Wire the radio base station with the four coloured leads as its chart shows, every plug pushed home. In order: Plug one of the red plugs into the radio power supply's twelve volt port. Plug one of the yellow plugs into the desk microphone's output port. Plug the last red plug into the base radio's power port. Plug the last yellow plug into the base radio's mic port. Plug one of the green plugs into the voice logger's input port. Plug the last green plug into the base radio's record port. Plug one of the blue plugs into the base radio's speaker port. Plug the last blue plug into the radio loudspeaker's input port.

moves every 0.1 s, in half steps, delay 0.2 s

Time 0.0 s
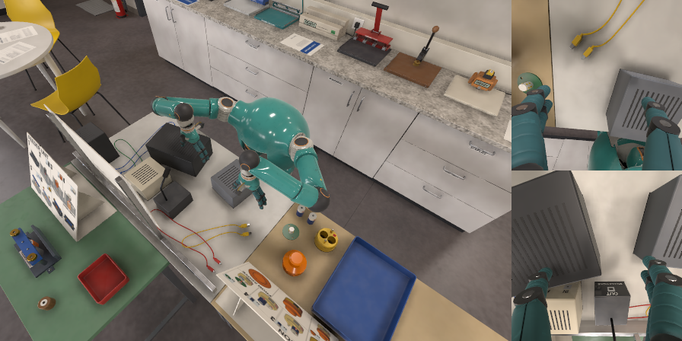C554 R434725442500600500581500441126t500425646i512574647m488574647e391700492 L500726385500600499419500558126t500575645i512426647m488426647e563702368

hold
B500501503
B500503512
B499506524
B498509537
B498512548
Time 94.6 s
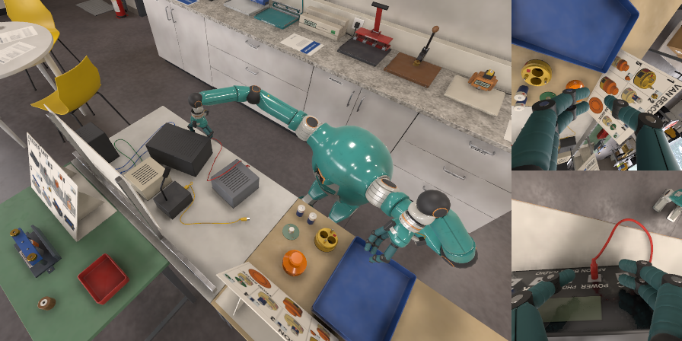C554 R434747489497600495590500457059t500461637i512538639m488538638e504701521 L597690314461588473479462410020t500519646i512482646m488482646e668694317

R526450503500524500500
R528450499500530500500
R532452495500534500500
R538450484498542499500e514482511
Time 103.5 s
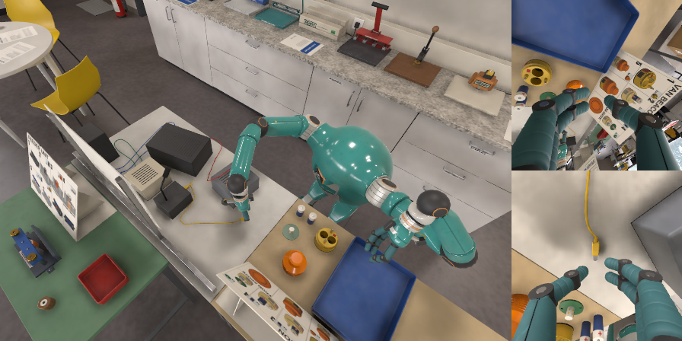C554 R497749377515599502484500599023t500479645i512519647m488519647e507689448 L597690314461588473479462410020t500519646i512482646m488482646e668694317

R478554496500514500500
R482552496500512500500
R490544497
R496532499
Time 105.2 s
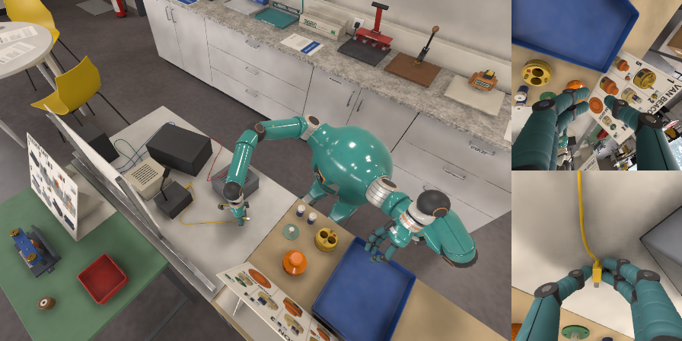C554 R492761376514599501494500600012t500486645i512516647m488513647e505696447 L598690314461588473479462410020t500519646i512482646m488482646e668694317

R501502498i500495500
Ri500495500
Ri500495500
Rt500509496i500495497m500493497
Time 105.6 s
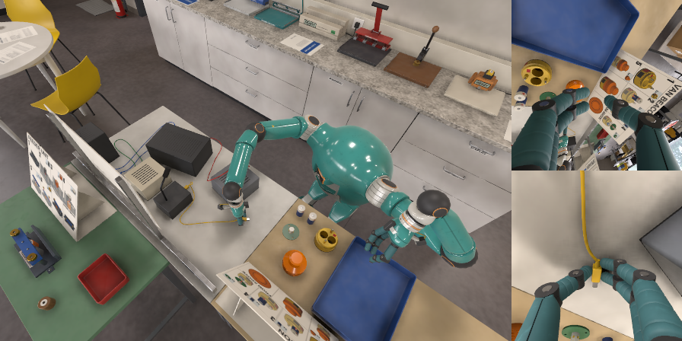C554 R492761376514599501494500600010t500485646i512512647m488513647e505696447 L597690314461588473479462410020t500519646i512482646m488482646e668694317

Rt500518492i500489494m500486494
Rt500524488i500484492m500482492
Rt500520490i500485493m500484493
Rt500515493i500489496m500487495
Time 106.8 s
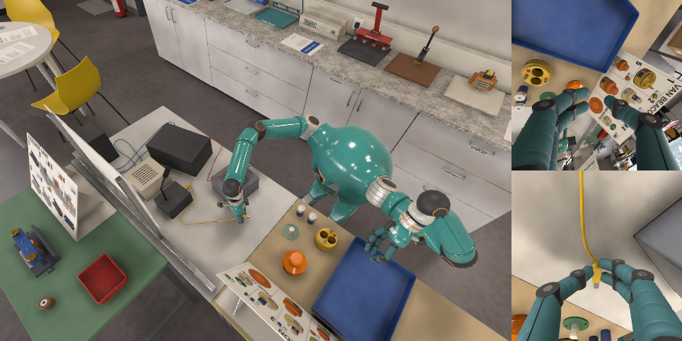C554 R492754378515599501491500600006t500488645i512510646m488511646e506692449 L597690314461588473479462410020t500519646i512482646m488482646e668694317

R485438529499454502500
R484436530499452502500e507474511
R483434535499446502500e508470509
R484434536499440502500
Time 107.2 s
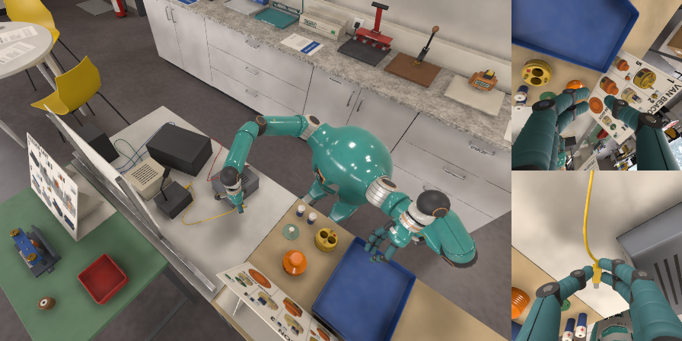C554 R489740383513599504463501593006t500488645i512510646m488511646e506687452 L597690314461588473479462410020t500519646i512482646m488482646e668694317

R482438539497436500500
R482446542498436499500
R480452548498438499500
R478456554498438499500
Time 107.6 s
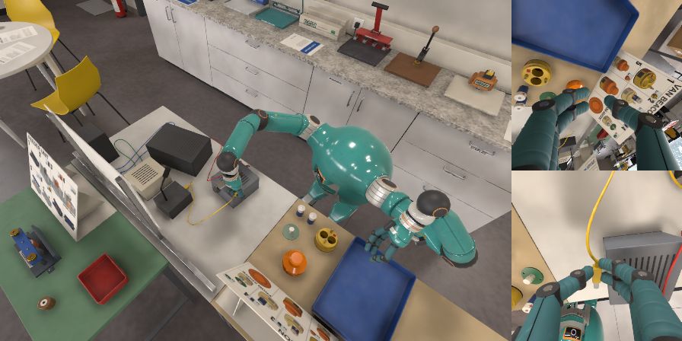C554 R485726391510599507427502568006t500488645i512510646m488511646e507683455 L597690314461588473479462410020t500519646i512482646m488482646e668694317

R475464561497436498500e493486545
R473472567497436498500e489488553
R473478573498438496500t500516492m500486494e488496557
R472482577498438493500t500515493m500487495e487500559
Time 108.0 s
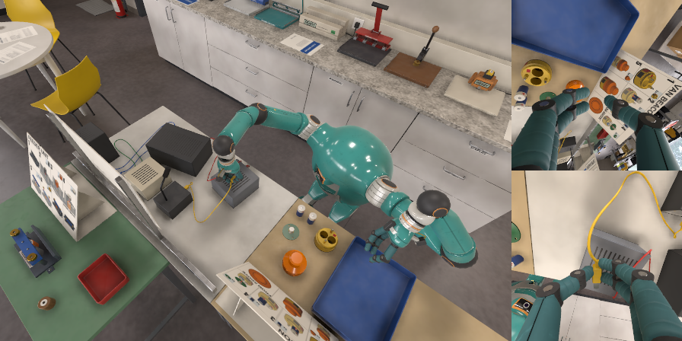C554 R480718404507599509404505527006t500488645i512510646m488511646e505680465 L597690314461588473479462410020t500519646i512482646m488482646e668694317

R470486578499438494500
R471486579499438494500t500516492m500486494e494498556
R471488579501436493500t500515493e504490554
R471486579501436493500t500516493e508484552
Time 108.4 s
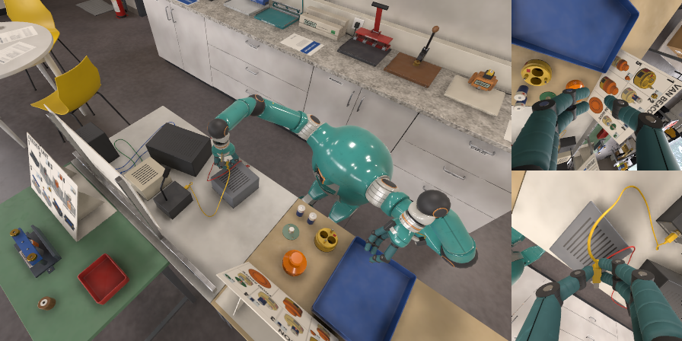C554 R474714420506599511402508482006t500488645i512510646m488512647e503680478 L597690314461588473479462410020t500519646i512482646m488482646e668694317

R472488577501436496500t500518491i500486494m500484493e509484550
R472490577502438497500t500517492i500487494m500485494e510486549
R472494577504438495500t500514493i500488495m500487494e511490547
R474498576504436495500e509496547
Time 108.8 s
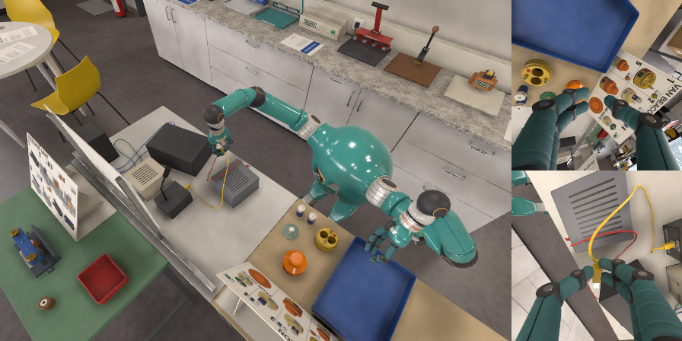C554 R468711437505599514421513439006t500488645i512510646m488512647e505677489 L597690314461588473479462410020t500519646i512482646m488482646e668694317

R475506577505436497500e505504552
R477514578508438496500e504512554
R477524578510438497500t500515493e503518558
R480534578513438500500e505524562
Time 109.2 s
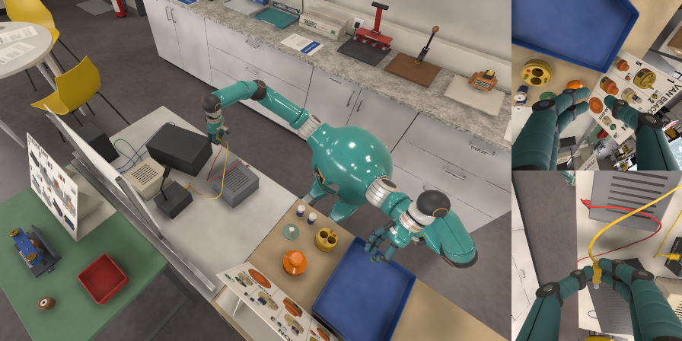C554 R462711454501598519457517411006t500488645i512510646m488511646e506678500 L597690314461588473479462410020t500519646i512482646m488482646e668694317

R482542578514440501500
R484548576513440503500
R484550576510440503500
R482552578512440504500e514560580
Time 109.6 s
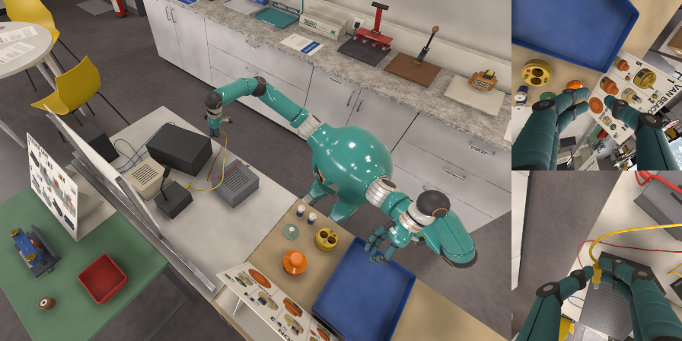C554 R458719471491596526500526403006t500488645i512510646m488512646e508684515 L597690314461588473479462410020t500519646i512482646m488482646e668694317

R481556576511442506500
R479558570511442506500
R482552549510440503500
R482542529512438501500
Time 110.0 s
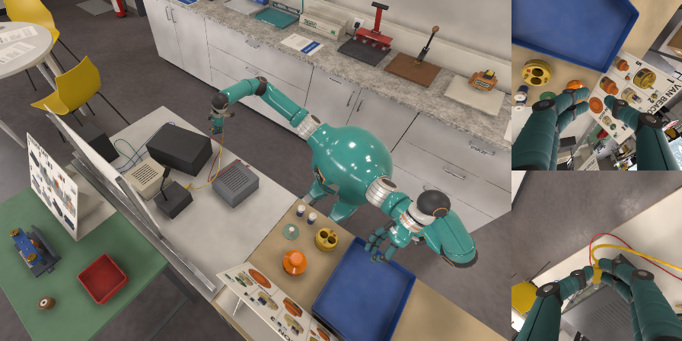C554 R453731488476594526540534415006t500488645i512510646m488512646e513696531 L597690314461588473479462410020t500519646i512482646m488482646e668694317

R482538514510438500500
R483536505510440500500
R484534498510446500500
R483530492509456502500
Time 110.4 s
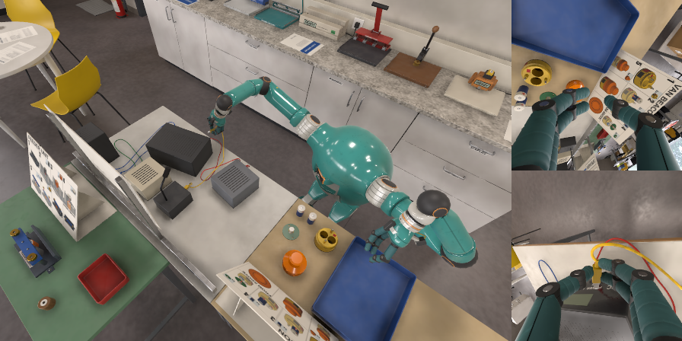C554 R449740493465592520572540444006t500488645i512510646m488512646e517701539 L597690314461588473479462410020t500519646i512482646m488482646e668694317

R491518493504476501500
R497506498
hold
R500500500499500502500
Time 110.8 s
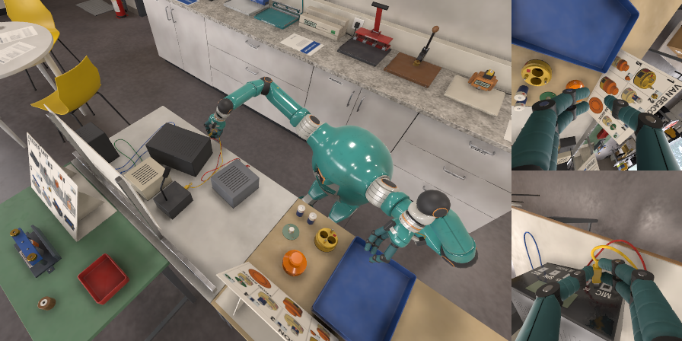C554 R447745492460591515584542466006t500488645i512510646m488512646e518702540 L597690314461588473479462410020t500519646i512482646m488482646e668694317

hold
hold
Rt500505500i500504500m500504500
Rt500520491i500507500m500507500
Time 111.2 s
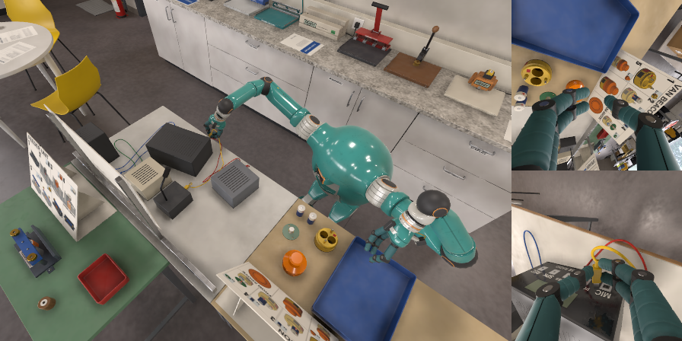C554 R447745492460590514584543466006t500488645i512510646m488512646e518702540 L597690314461588473479462410020t500519646i512482646m488482646e668694317

Ri500508499m500508499
Ri500505499
Rt500511493i500496497m500494497
Rt500510494i500489497m500487497
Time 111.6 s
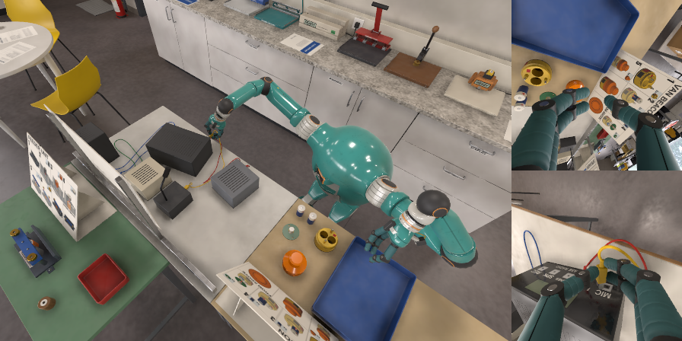C554 R447745492460590514584543466007t500499641i512522647m488524647e518702540 L597690314461588473479462410020t500519646i512482646m488482646e668694317

Rt500510494i500488497
hold
hold
R507496511514500518500
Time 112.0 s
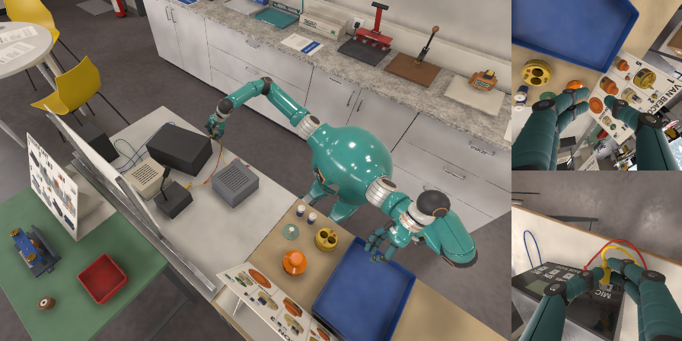C554 R447745492460590514584543466005t500502639i512522647m488524647e518702540 L597690314461588473479462410020t500519646i512482646m488482646e668694317

R512492517528498539500
R513494515531498547500
R511498511531498547500
R507504508533496549500
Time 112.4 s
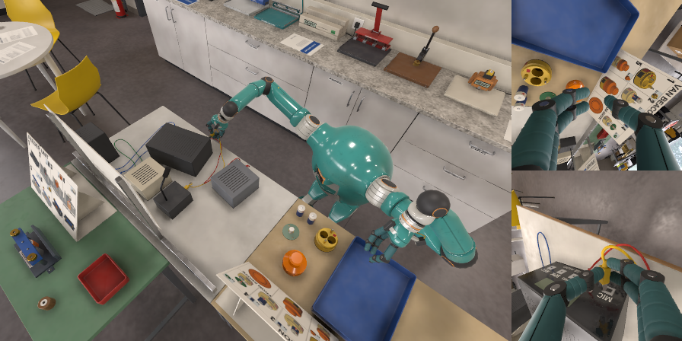C554 R448744494444579525575561474004t500502639i512522647m488524647e521704543 L597690314461588473479462410020t500519646i512482646m488482646e668694317

R503512502530494546500
R497526490518496529500
R495540481
R492540478503500502500
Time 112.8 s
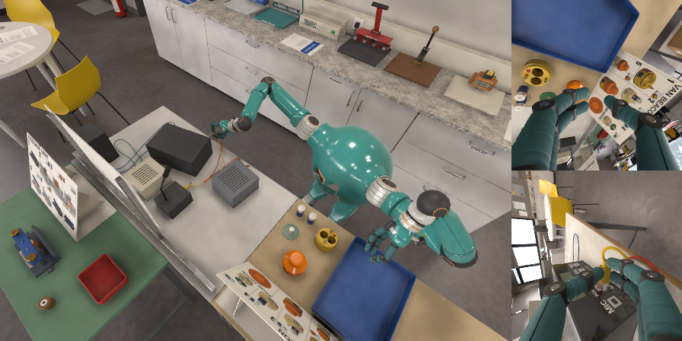C554 R449745496421549536550586492004t500502639i512522647m488524647e521704543 L597690314461588473479462410020t500519646i512482646m488482646e668694317

R491532483
R495518491500500500500
R498506496
hold
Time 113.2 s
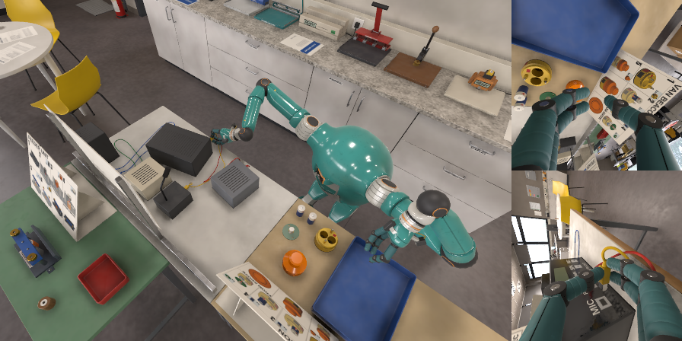C554 R447752492420547537548587494004t500502639i512522647m488524647e516704538 L597690314461588473479462410020t500519646i512482646m488482646e668694317

hold
hold
R497498490498502499500
R495498481498504499500
R494498475
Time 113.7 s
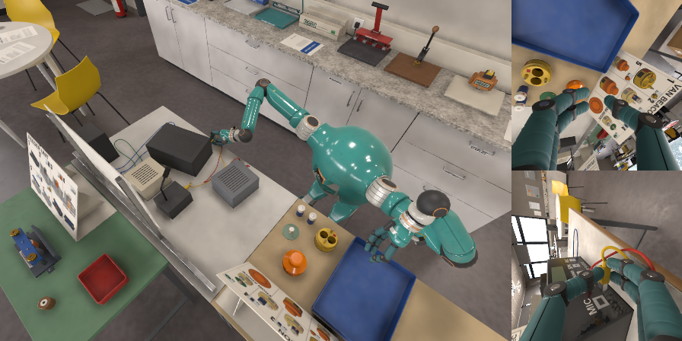C554 R447752491420547537548587493004t500502639i512522647m488524647e515703537 L597690314461588473479462410020t500519646i512482646m488482646e668694317

R493498477500502500500
R494498482
R494500488
R497500490
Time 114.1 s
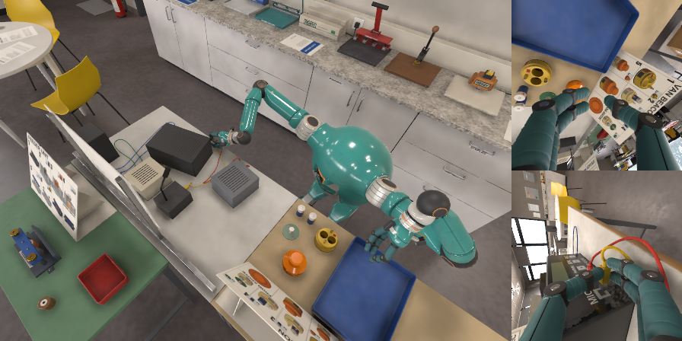C554 R445752486421548538548587492004t500502639i512522647m488524648e511703532 L597690314461588473479462410020t500519646i512482646m488482646e668694317

R497500490
R498500493
hold
hold
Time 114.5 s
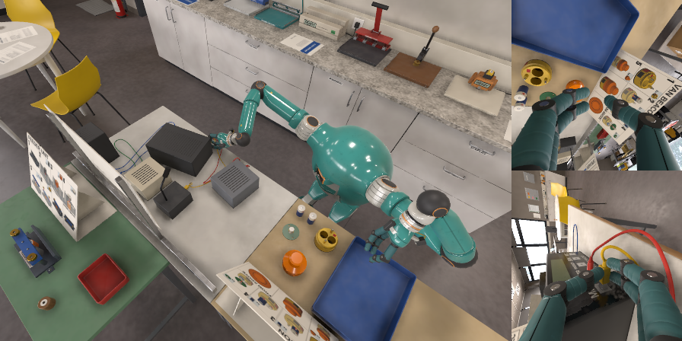C554 R445752485421548539548587492004t500502639i512522647m488524648e510703531 L597690314461588473479462410020t500519646i512482646m488482646e668694317

R498500493
R496500489
R494498488t500511493
R497498488t500512492
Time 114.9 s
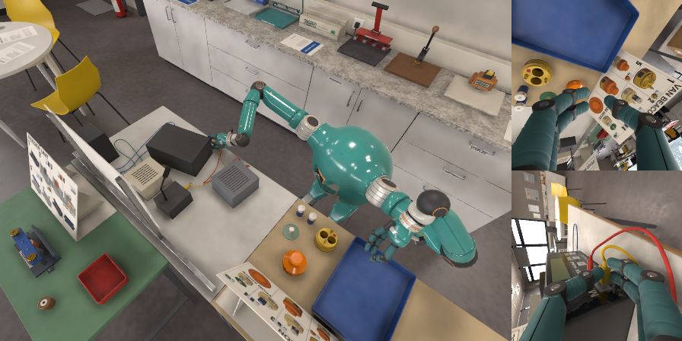C554 R444752484421548539548587492004t500502639i512522647m488524648e509702530 L597690314461588473479462410020t500519646i512482646m488482646e668694317

R495498486t500513492
R495500483t500514491
Re496490489
hold
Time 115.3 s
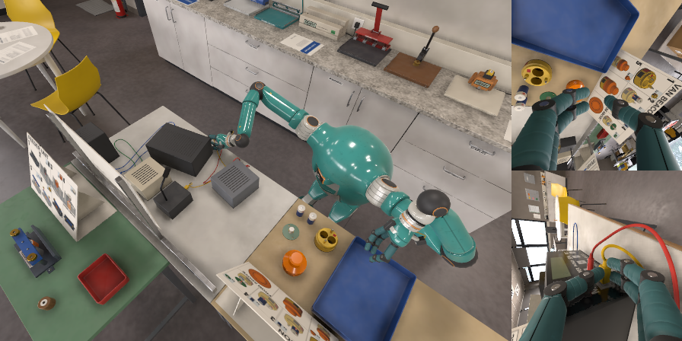C554 R444752483421548539549587492004t500502639i512522647m488525648e508702529 L597690314461588473479462410020t500519646i512482646m488482646e668694317

R497498490
hold
R497500490
R496500489
R497500488
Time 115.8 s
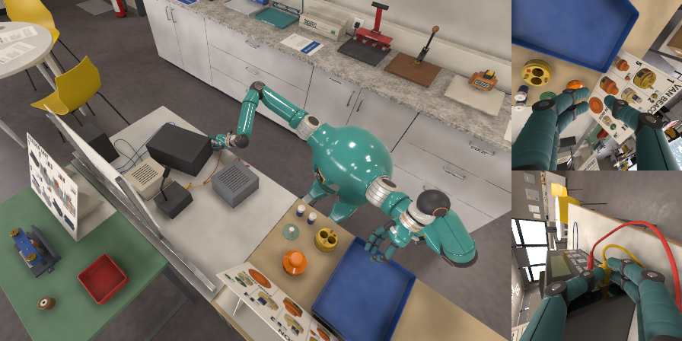C554 R444752482421548539549587492004t500503639i512523647m488525648e508701528 L598690314461588473479462410020t500519646i512482646m488482646e668694317

hold
hold
R499500494
R501500498
R502500501
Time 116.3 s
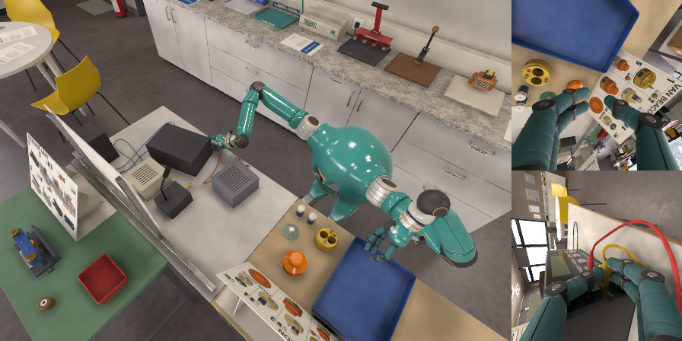C554 R443752482421547539548587492004t500503639i512523647m488525648e508701528 L598690314461588473479462410020t500519646i512482646m488482646e668694317

R503500502
R503500502
R503500502
hold
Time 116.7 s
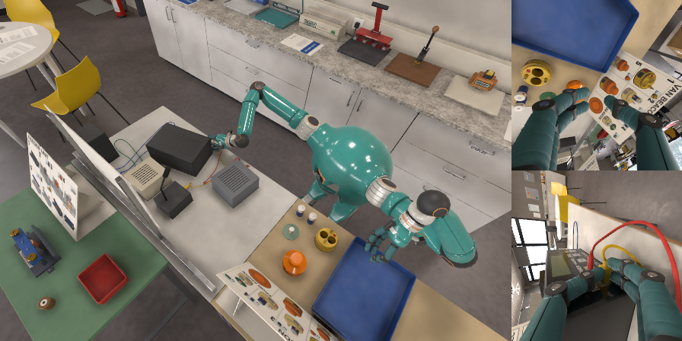C554 R444752483421547538548587492004t500503639i512522647m488525648e509701529 L597690314461588473479462410020t500519646i512482646m488482646e668694317

hold
Rt500474506i500500499m500497498
Rt500455506i500509500m500506498
Rt500453504i500512500m500507498
Rt500480501i500509500m500508499
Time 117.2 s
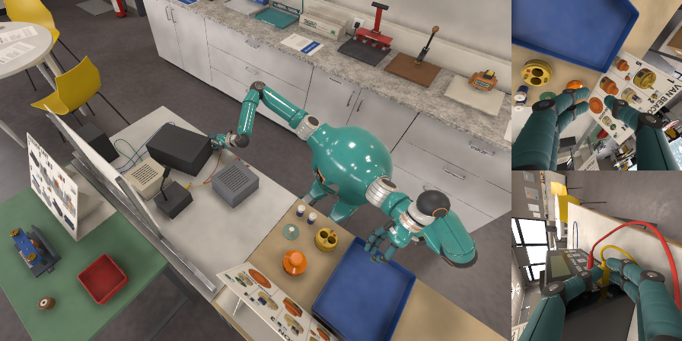C554 R444752483421548538548587492025t500482644i512523646m488525647e509702529 L597690314461588473479462410020t500519646i512482646m488482646e668694317

Rt500501500i500503500m500503500
Rt500508501
Rt500506500
Rt500503500
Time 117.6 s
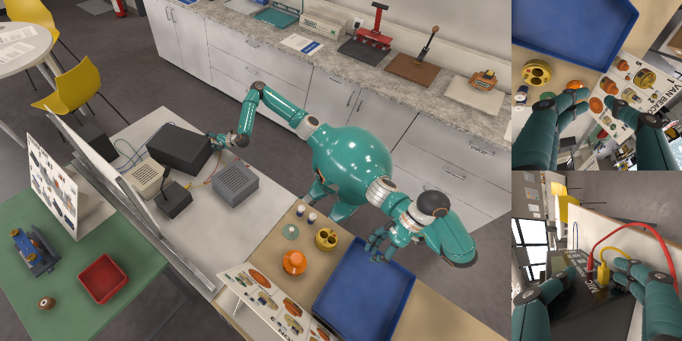C554 R444752483421548538548587492050t500465646i512531646m488532646e509701529 L597690314461588473479462410020t500519646i512482646m488482646e668694317

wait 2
R507496498
R521488493
R531478486498500499500
R537472486
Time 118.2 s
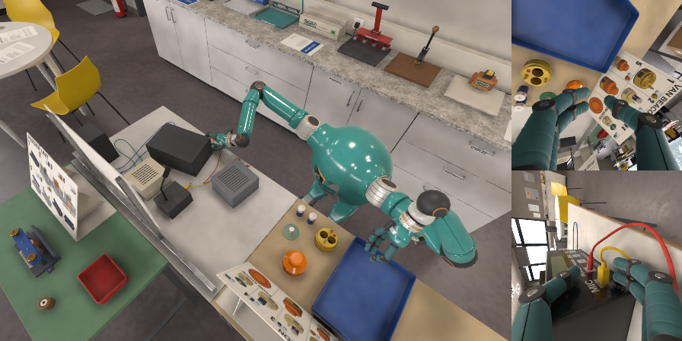C554 R445751483421548538548587492047t500468646i512531647m488531646e509701529 L597690314461588473479462410020t500519646i512482646m488482646e668694317

R535466484496500492500
R532462485492502484500
R531456483489502481500
R532452482488502480500
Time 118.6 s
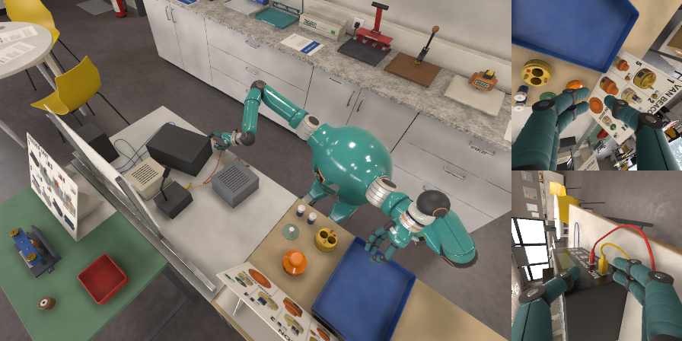C554 R453745479423552537552585490047t500468646i512531647m488531646e510700530 L597690314461588473479462410020t500519646i512482646m488482646e668694317

R534444476485504473500
R543436468481504462500
R554436451478504460500
R567444433480508464500
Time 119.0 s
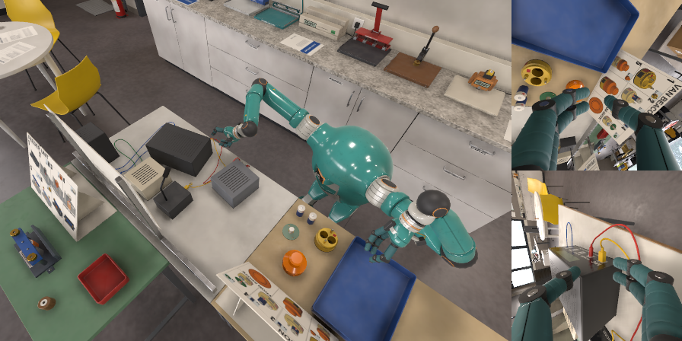C554 R460734475435568533566573480047t500468646i512531647m488531646e511696529 L597690314461588473479462410020t500519646i512482646m488482646e668694317

R574458418483510469500e481454434
R579474409487512477500e482450422
R580482405489514481500e484454416
R577486405491516483500e487460413
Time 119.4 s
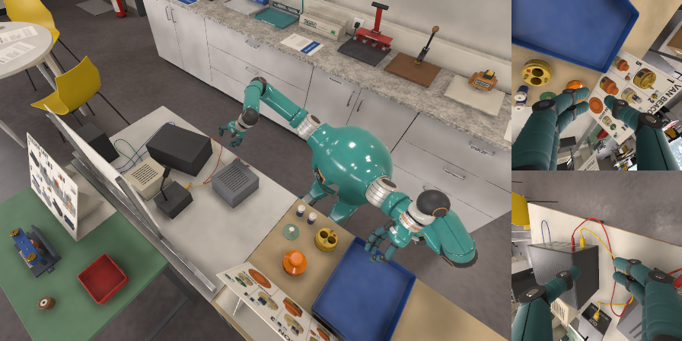C554 R475724459456586524580551467047t500468646i512531647m488531646e507687516 L597690314461588473479462410020t500519646i512482646m488482646e668694317

R577488405490514484500e491466414
R580490405488514483500e497468416
R580490405488514483500e503470416
R577488405487514485500e507472417
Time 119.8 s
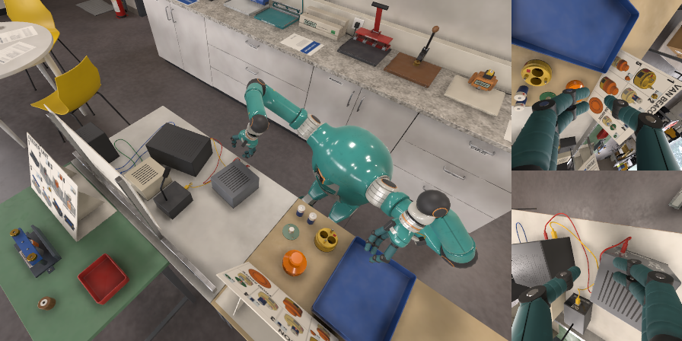C554 R492721439469592522581538455047t500468646i512531647m488531646e505679497 L597690314461588473479462410020t500519646i512482646m488482646e668694317

R577488405487514485500e512476420
R578488406487514485500e516478421
R578488406487514485500e518484422
R578488406485514486500e521486425
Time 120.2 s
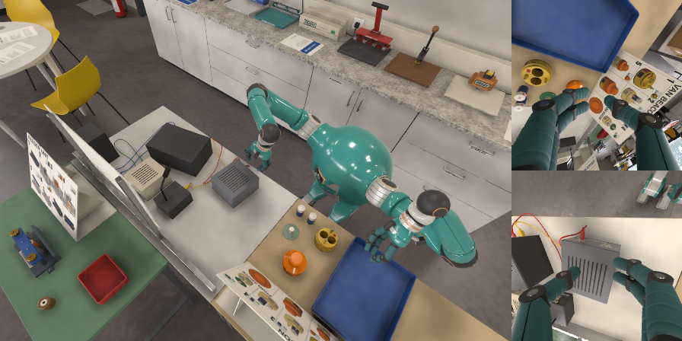C554 R510719418482597516579524443047t500468646i512531647m488531646e508673479 L597690314461588473479462410020t500519646i512482646m488482646e668694317

R572490411485514486500e523488432
R566490419487512487500e524490440
R557492430487510490500e522494449
R551494441489508491500e522496456
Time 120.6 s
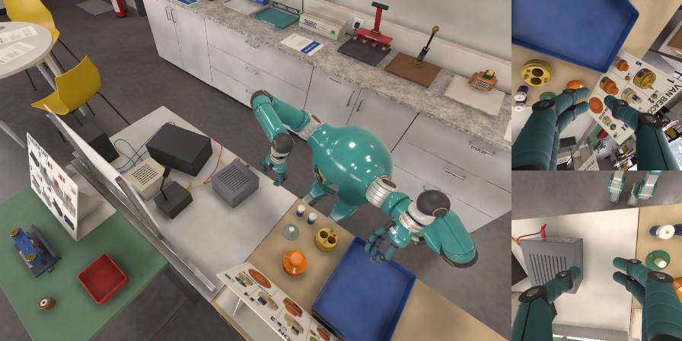C554 R526716398493599508574511433047t500468646i512531647m488531646e513670464 L597690314461588473479462410020t500519646i512482646m488482646e668694317

R541494451491506493500e519496466
R532494462492506494500
R521496476
R509500489
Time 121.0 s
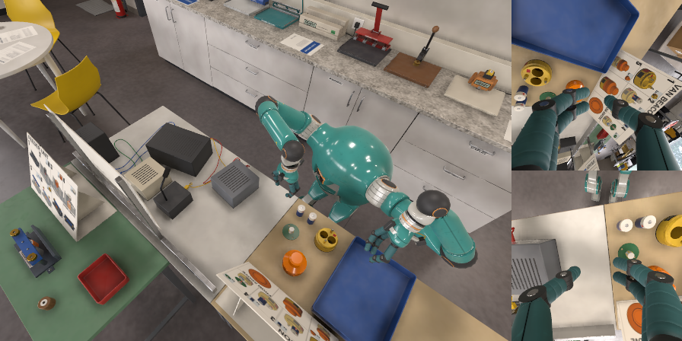C554 R536715386499600501570502429047t500468646i512531647m488531646e517669455 L597690314461588473479462410020t500519646i512482646m488482646e668694317

hold
hold
hold
R500500500
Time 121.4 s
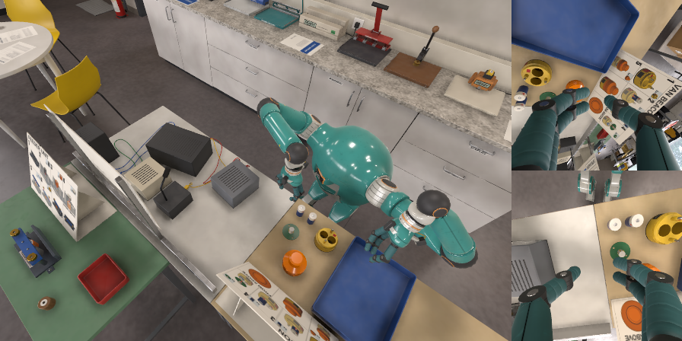C554 R538715384500600500570500428047t500468646i512531647m488531646e518669454 L597690314461588473479462410020t500519646i512482646m488482646e668694317

B501498500
B502496501
B502493502
B503491502
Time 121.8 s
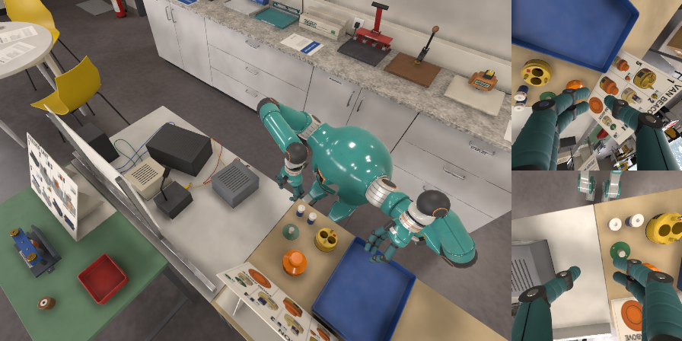C554 R538715384500600500570500428047t500468646i512531647m488531646e517669454 L597690314461588473479462410020t500519646i512482646m488482646e668694318

B504489502
B504487503
B505484504
B506482504
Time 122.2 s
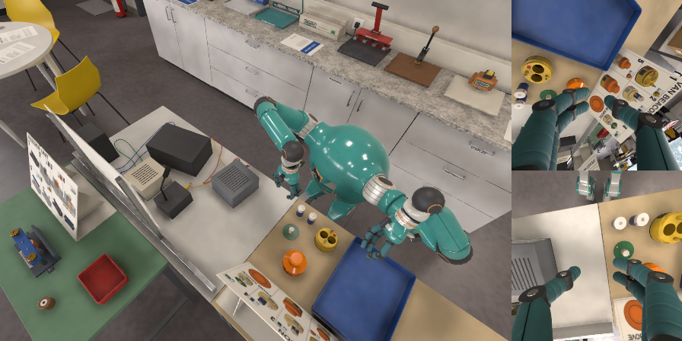C554 R534715386500600500570500429047t500468646i512531647m488531646e513669457 L594690317461588472479462410020t500519646i512482646m488482646e665694321

B507481504
B507479505
B508477505
B509475506
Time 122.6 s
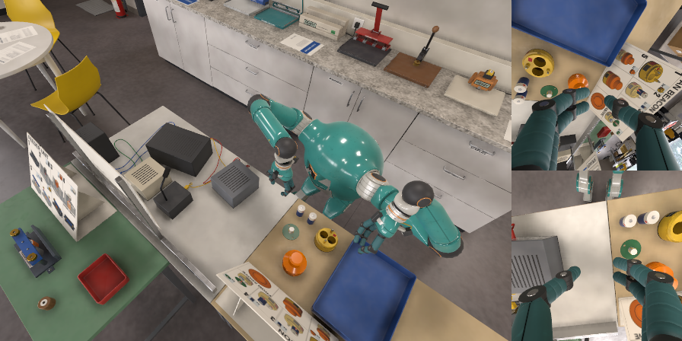C554 R528715390500600500571500430047t500468646i512531647m488531646e506669460 L589690322461588472481462409020t500519646i512482646m488482646e659694327

B509473506
B510471506
B511469507
B511468507
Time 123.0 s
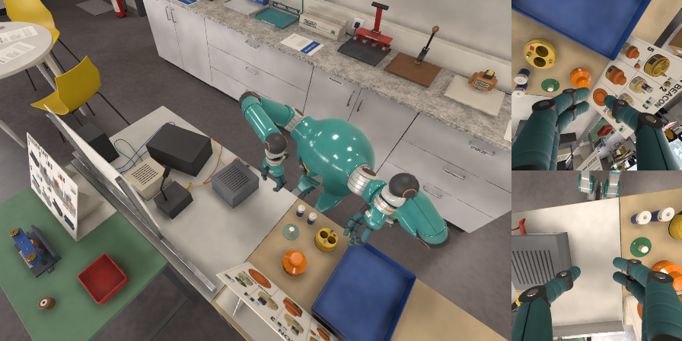C554 R519715396500600500572500431047t500468646i512531647m488531646e496669465 L581690328462588471482462409020t500519646i512482646m488482646e652694334

B511467507
B512466508
B512465508
B513463508
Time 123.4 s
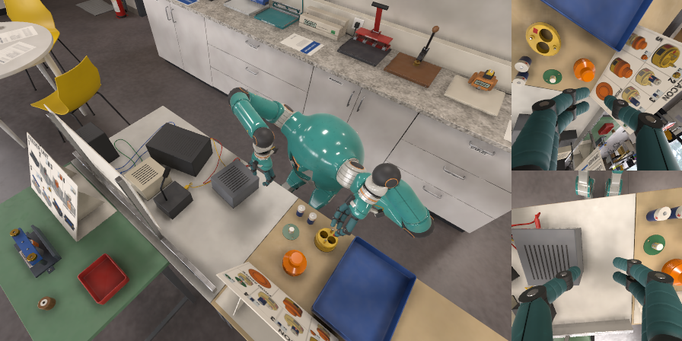C554 R508715402500600500574500433047t500468646i512531647m488531646e483669471 L572690336462588470484462409020t500519646i512482646m488482646e642694344

B513462508
B513462509
B513461509
B514460509
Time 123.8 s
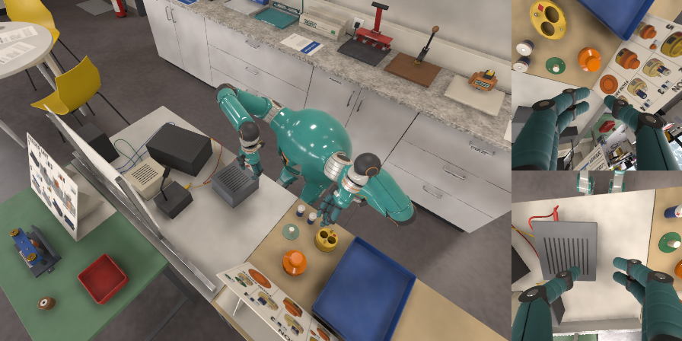C554 R496715409500600500576500434047t500468646i512531647m488531646e469669478 L561690345463588469486462408020t500519646i512482646m488482646e631694354

B514460509
B514459509
B514459509
B515459509
